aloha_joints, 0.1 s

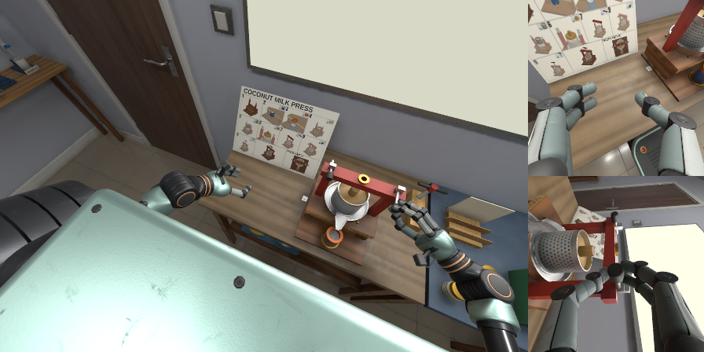R joints -14 36 96 131 -55 -101, 466 -225 262, 53 85 -1, 1 0 100, 14, tips 0 -16 144, 12 14 146, -12 16 146. L joints -35 37 133 30 -43 86, 401 239 203, 68 -32 -66, -45 -89 -4, 54, tips 0 36 146, 12 -35 147, -12 -35 147. Torso joints 831. Base. Camera 113 28 798, 48 21 -85, 41 -91 0
[-0.616, 0.642, 2.326, 0.524, -0.743, 1.499, 0.43, 0.000, 0.036, 0.146, 0.012, -0.035, 0.147, -0.012, -0.035, 0.147, -0.253, 0.623, 1.674, 2.295, -0.956, -1.767, 0.11, 0.000, -0.016, 0.144, 0.012, 0.014, 0.146, -0.012, 0.016, 0.146, 0.831, 0.000, 0.000, 0.000]

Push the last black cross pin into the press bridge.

[-0.615, 0.641, 2.326, 0.524, -0.744, 1.498, 0.43, 0.000, 0.036, 0.146, 0.012, -0.035, 0.147, -0.012, -0.035, 0.147, -0.201, 0.594, 1.638, 2.254, -0.967, -1.735, 0.00, 0.000, 0.007, 0.132, 0.012, -0.006, 0.136, -0.012, -0.005, 0.137, 0.831, 0.000, 0.000, 0.000]
